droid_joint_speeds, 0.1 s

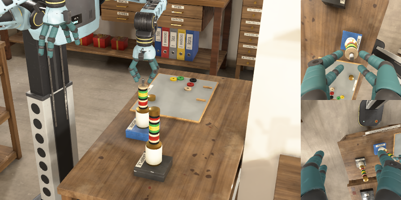R joints 171 81 -138 114 -67 115 124, 344 -380 452, 0 0 -100, 0 100 0, 112, tips 19 -66 131, 19 66 131, -19 66 131, -19 -66 131. L joints 92 4 -94 77 93 -83 96, 469 -70 248, 2 -6 -100, -92 -39 1, 33, tips 18 25 131, 19 -24 131, -19 -24 131, -19 24 131. Torso joints 871. Base. Camera 1265 -1345 953, -45 76 -47, 85 52 1

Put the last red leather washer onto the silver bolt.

[0.00, -0.01, 0.00, 0.00, 0.01, -0.01, 0.01, 0.00, 0.000, 0.000, 0.000, 0.000, 0.000, 0.000, 0.000, 0.000, 0.000, 0.000, 0.000, 0.000, 0.00, 0.87, 0.02, 1.06, -0.08, 0.00, 0.15, 0.70, 0.000, 0.000, 0.000, 0.000, 0.000, 0.000, 0.000, 0.000, 0.000, 0.000, 0.000, 0.000, 0.000, 0.000, 0.000, 0.00]
